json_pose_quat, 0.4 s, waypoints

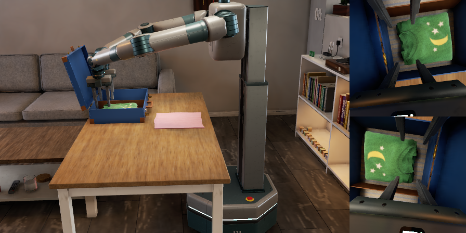R 739 -27 95, -4 14 -99, 100 0 -4, 57. L 739 111 94, -4 -14 -99, -100 0 4, 57. Base. Camera 360 2172 701, -1 -95 -32, -100 2 -2
{"right": {"position": [0.739, -0.027, 0.095], "rotation": [0.063, -0.707, -0.703, -0.036], "gripper": 0.057}, "left": {"position": [0.739, 0.111, 0.094], "rotation": [0.062, 0.706, -0.705, 0.035], "gripper": 0.057}, "base": [0.000, 0.000, 0.000]}

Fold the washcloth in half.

{"right": {"position": [0.683, -0.027, 0.178], "rotation": [0.010, -0.704, -0.705, -0.085]}, "left": {"position": [0.684, 0.111, 0.177], "rotation": [0.013, 0.702, -0.707, 0.088]}}
